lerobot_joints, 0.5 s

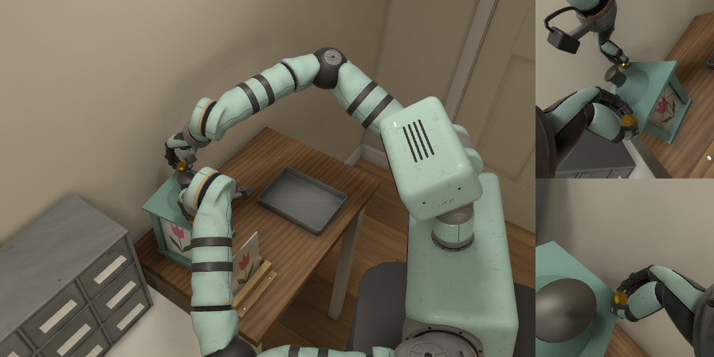R joints 123 57 -99 85 104 -85 102, 661 -179 197, 0 0 -100, 94 -35 0, 19, tips 13 24 104, 20 56 105, 5 56 105. L joints 91 29 -40 91 93 -109 68, 575 -33 198, 0 0 -100, -81 58 0, 19, tips 13 -25 104, 20 -56 105, 5 -58 105. Torso joints 154. Base. Camera 282 552 990, 16 -67 -72, -97 -23 0
{"right_j1.pos": 123.0, "right_j2.pos": 56.9, "right_j3.pos": -98.7, "right_j4.pos": 85.2, "right_j5.pos": 103.7, "right_j6.pos": -84.9, "right_j7.pos": 102.3, "right_grip.pos": 24, "right_thumb_x.pos": 13.2, "right_thumb_y.pos": 23.9, "right_thumb_z.pos": 104.3, "right_index_x.pos": 20.3, "right_index_y.pos": 56.0, "right_index_z.pos": 105.1, "right_middle_x.pos": 5.0, "right_middle_y.pos": 55.7, "right_middle_z.pos": 104.8, "left_j1.pos": 91.0, "left_j2.pos": 28.9, "left_j3.pos": -39.9, "left_j4.pos": 91.0, "left_j5.pos": 92.6, "left_j6.pos": -109.2, "left_j7.pos": 67.8, "left_grip.pos": 24, "left_thumb_x.pos": 12.9, "left_thumb_y.pos": -24.5, "left_thumb_z.pos": 104.2, "left_index_x.pos": 20.4, "left_index_y.pos": -55.6, "left_index_z.pos": 105.2, "left_middle_x.pos": 4.9, "left_middle_y.pos": -57.6, "left_middle_z.pos": 105.3, "t1.pos": 154.0, "forward.pos": 0.0, "left.pos": 0.0, "turn_left.pos": 0.0}

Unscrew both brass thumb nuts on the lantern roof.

{"right_j1.pos": 104.7, "right_j2.pos": 63.2, "right_j3.pos": -74.6, "right_j4.pos": 76.4, "right_j5.pos": 123.6, "right_j6.pos": -69.5, "right_j7.pos": 13.2, "right_grip.pos": 5, "right_thumb_x.pos": 13.2, "right_thumb_y.pos": 35.8, "right_thumb_z.pos": 101.2, "right_index_x.pos": 18.4, "right_index_y.pos": 48.8, "right_index_z.pos": 102.9, "right_middle_x.pos": 4.9, "right_middle_y.pos": 49.4, "right_middle_z.pos": 102.6, "left_j1.pos": 111.9, "left_j2.pos": 25.1, "left_j3.pos": -67.0, "left_j4.pos": 80.9, "left_j5.pos": 112.1, "left_j6.pos": -136.0, "left_j7.pos": 149.2, "left_grip.pos": 5, "left_thumb_x.pos": 14.0, "left_thumb_y.pos": -35.6, "left_thumb_z.pos": 101.0, "left_index_x.pos": 19.4, "left_index_y.pos": -49.5, "left_index_z.pos": 103.2, "left_middle_x.pos": 5.4, "left_middle_y.pos": -49.5, "left_middle_z.pos": 102.4, "t1.pos": 154.0, "forward.pos": 0.0, "left.pos": 0.3, "turn_left.pos": 0.0}
